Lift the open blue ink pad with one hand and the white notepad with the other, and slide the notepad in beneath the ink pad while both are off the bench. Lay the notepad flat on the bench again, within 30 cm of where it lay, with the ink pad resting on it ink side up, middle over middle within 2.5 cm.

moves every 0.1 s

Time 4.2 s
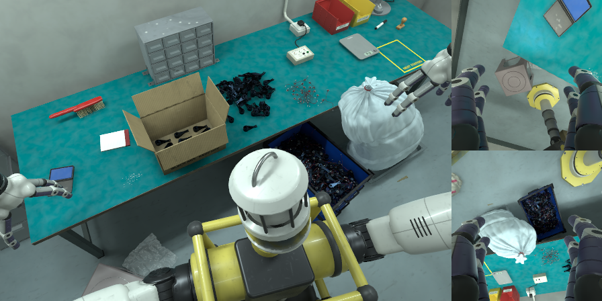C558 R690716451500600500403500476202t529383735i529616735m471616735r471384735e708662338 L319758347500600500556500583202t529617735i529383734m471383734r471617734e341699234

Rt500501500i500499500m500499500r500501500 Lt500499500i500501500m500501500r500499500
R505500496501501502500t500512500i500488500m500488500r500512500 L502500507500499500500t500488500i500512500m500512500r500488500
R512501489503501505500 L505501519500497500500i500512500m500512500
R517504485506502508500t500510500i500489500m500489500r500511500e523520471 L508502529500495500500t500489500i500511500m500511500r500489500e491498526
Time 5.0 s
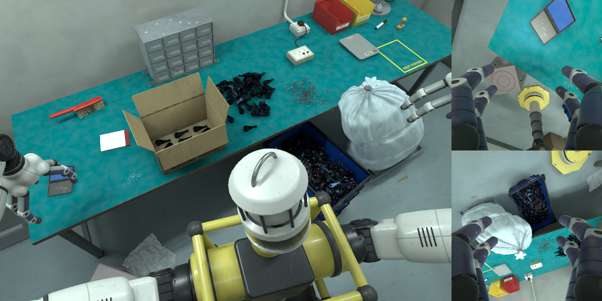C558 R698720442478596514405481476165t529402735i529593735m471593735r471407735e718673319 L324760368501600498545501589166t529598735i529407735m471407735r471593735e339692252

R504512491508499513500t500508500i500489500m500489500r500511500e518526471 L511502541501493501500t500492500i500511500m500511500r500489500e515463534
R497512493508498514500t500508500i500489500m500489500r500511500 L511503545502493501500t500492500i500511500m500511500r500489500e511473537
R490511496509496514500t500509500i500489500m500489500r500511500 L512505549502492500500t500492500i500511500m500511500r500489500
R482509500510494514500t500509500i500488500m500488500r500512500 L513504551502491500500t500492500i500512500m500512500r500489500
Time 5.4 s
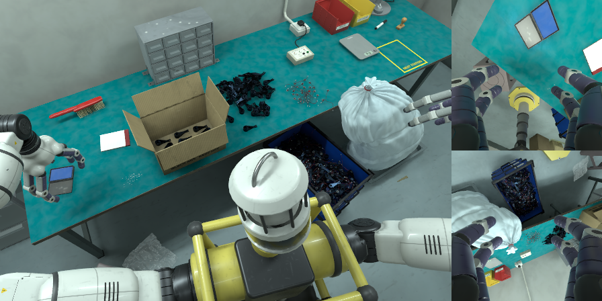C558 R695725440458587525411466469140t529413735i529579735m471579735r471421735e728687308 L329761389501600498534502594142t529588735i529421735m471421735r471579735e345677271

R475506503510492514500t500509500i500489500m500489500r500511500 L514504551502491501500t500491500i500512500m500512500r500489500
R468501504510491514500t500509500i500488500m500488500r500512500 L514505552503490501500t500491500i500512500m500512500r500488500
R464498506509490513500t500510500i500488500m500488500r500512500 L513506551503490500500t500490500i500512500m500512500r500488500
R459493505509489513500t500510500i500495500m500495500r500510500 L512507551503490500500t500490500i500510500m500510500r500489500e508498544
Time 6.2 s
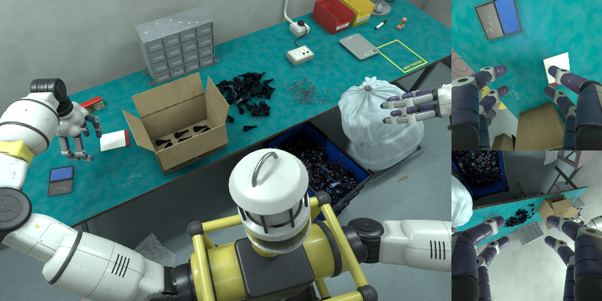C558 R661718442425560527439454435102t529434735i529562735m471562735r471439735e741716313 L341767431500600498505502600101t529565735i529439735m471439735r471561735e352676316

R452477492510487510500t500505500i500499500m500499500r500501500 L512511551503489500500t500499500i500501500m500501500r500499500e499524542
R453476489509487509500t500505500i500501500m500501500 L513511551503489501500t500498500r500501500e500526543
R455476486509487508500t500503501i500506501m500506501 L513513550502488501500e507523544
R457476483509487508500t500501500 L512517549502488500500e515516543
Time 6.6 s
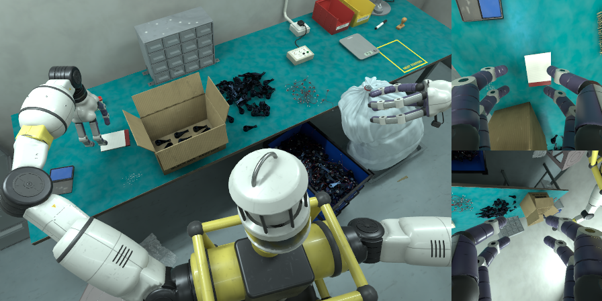C558 R637706436414547518461460417095t529439735i529560735m471560735r471441735e744725323 L347773456501600498485502599095t529561735i529440735m471440735r471560735e354687337

R461477481508488507500 L512517546502488500500e519512540
R470482483506490506500 L509515537503490501500e513513530
R479486487505493505500 L506512526503493502500e504515518
R490493493503496503500 L503507513
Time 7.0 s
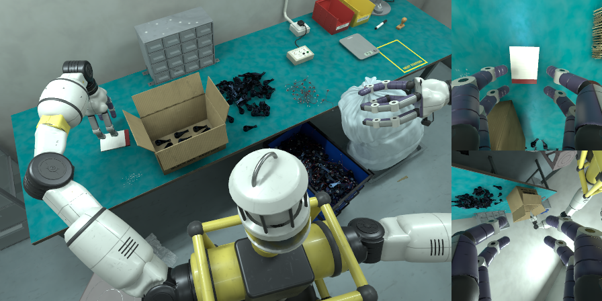C558 R625699429409541511473466410095t529440734i529560735m471560735r471440735e745731332 L351780470500600498472502596095t529561735i529440735m471440735r471560735e361694354

hold
L499497499502500500500
R500500500
L499504499
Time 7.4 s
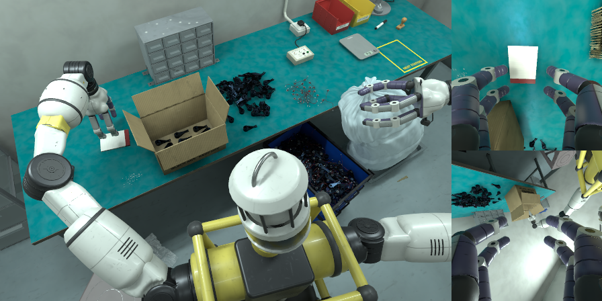C558 R625699429409540511474466410095t529440734i529560735m471560735r471440735e745732333 L350780470500600499471500596095t529561735i529440735m471440735r471560735e360694353

L498515494
L497527490
L497538491500501500500
L498539494e487514495
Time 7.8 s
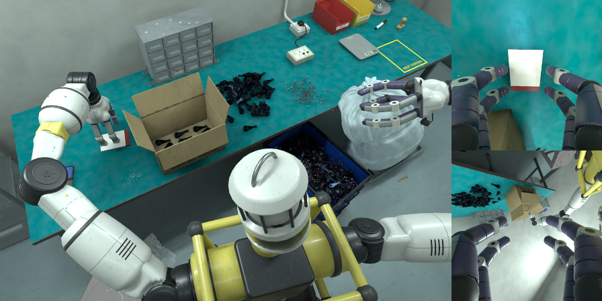C558 R625699429409540511475466410095t529440734i529560735m471560735r471440735e745732333 L349791467499600500472500596095t529561735i529440735m471440735r471560735e357696350

L500530498
L500519499
L500508499
hold
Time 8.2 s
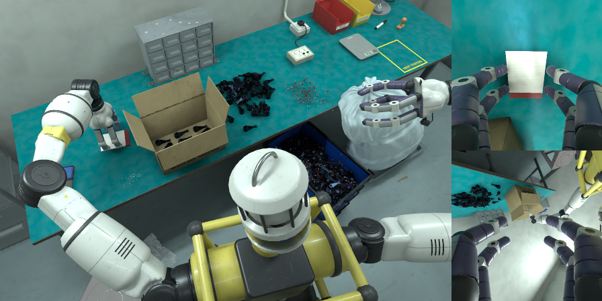C558 R625699429409540511475466410095t529440734i529560735m471560735r471440735e745731332 L349800466500600499472500596095t529561735i529440735m471440735r471560735e354700350

hold
hold
L500501500
L500503500
L500505500
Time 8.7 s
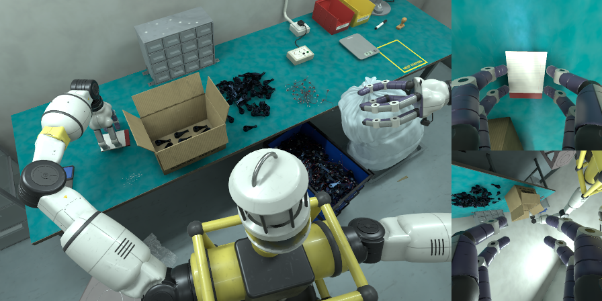C558 R625699429409540511475466410095t529440734i529560735m471560735r471440735e745731332 L349800466500600500472500596095t529561735i529440735m471440735r471560735e354700350

L500506500
L500506500
L500506500
L500506500
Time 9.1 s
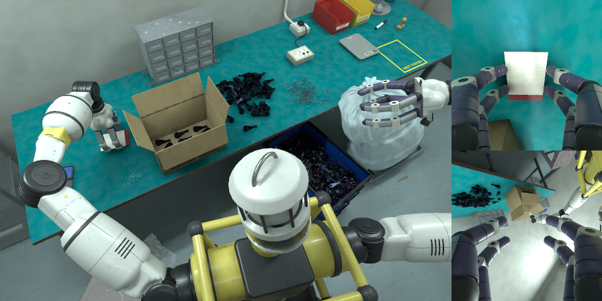C558 R625699429409540511474466410095t529440734i529560735m471560735r471440735e745731332 L349803467500600500472500596095t529561735i529440735m471440735r471560735e354701350

L500500500
hold
hold
hold
hold
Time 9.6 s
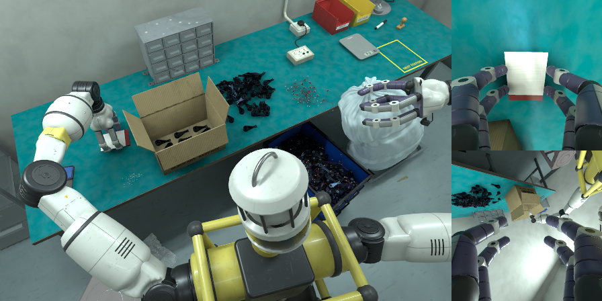C558 R625699429409540511475466410095t529440734i529560735m471560735r471440735e745731332 L349803467500600499472500596095t529561735i529440735m471440735r471560735e354701350

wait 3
L500501500t500499500i500501500m500501500r500499500
Lt500488500i500512500m500512500r500488500
hold
Lt500494500i500512500m500512500r500495500
Lt500505500i500506500m500505500r500504500
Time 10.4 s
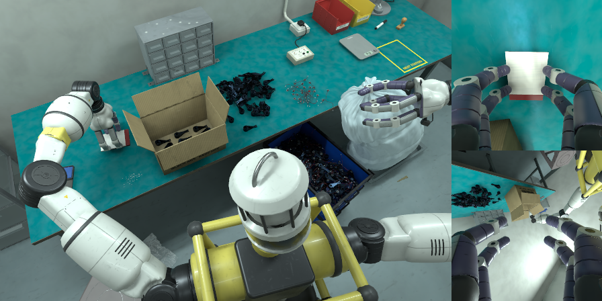C558 R625699429409540511475466410095t529440734i529560735m471560735r471440735e745731332 L349802466500600500472500596078t529551735i529447735m471447735r471552735e354701350

Lt500489497i500518496m500518496r500483496
L500502501t500475494i500534491m500534491r500465491
Lt500465490i500545485m500545485r500451485
L500501501t500469491
hold
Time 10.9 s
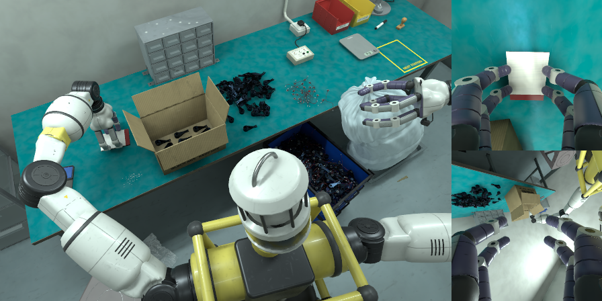C558 R625699429409540511474466410095t529440734i529560735m471560735r471440735e745731332 L349802466500600500472500596075t529549734i529449735m471449735r471554734e354701350

hold
R499501500 L500500500
R492507500502498501500 L501495496500501500500
R484514498504495502500 L502490489500502500500
R474521495507492503500 L505487479501506500500
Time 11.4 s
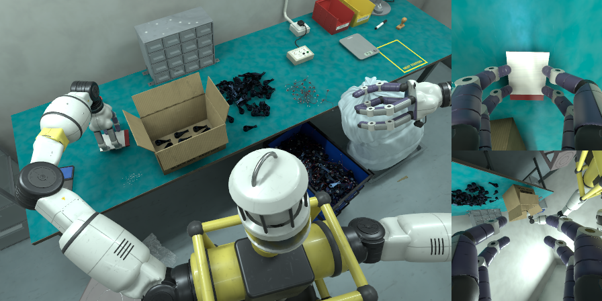C558 R620703428408538508480469407095t529440734i529560735m471560735r471440735e745733333 L350800463500600500475500597075t529549734i529449735m471449735r471554734e353699348

R465524491509490503500 L507487469501510500500
R458523487509489502500 L508491459500512500500
R457520485510489501500 L510494455499513499500e478498458
R456517482511488500500 L511497452499514499500
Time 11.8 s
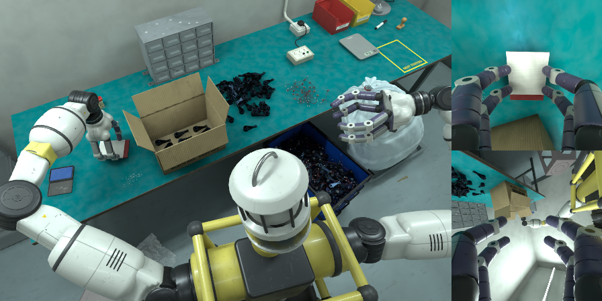C558 R602712422406534497497484401095t529440734i529560735m471560735r471440735e745738341 L354796446498600502494498600075t529549734i529449735m471449735r471554734e345695330

R457512479510488500500 L510499452499512498500
R456511477511488500500 L511500451498512498500
R456508476512489500500 L510501451498512498500e482510461
R457504475512490499500 L510503452498512499500e482515462
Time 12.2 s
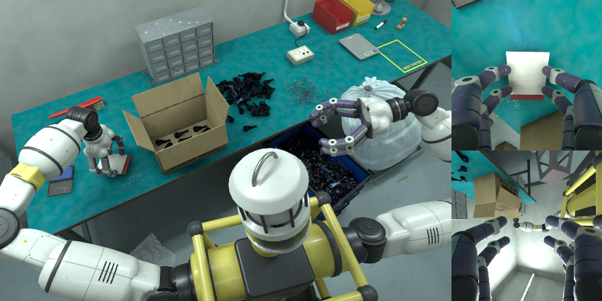C558 R586716413407536489512499401095t529440734i529560735m471560735r471440735e742746358 L359796427499600502510498599075t529549734i529449735m471449735r471554734e336697310

R456502473512490499500 L510505452498512499500
R457500473513490499500e473520565 L509506457497511498500
R461498475512491499500e470511560 L507506464497510498500
R468497479510493499500e472506550 L506506472498508498500
